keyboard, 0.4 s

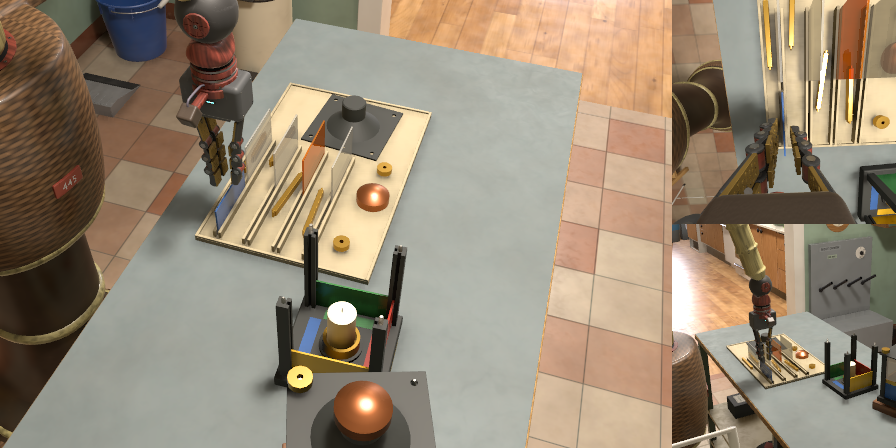R -154 778 856, 1 100 0, 95 -1 -30, 17. Base. Camera 881, 2 72 69, 100 -2 0

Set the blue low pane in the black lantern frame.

> a1 f19 w1
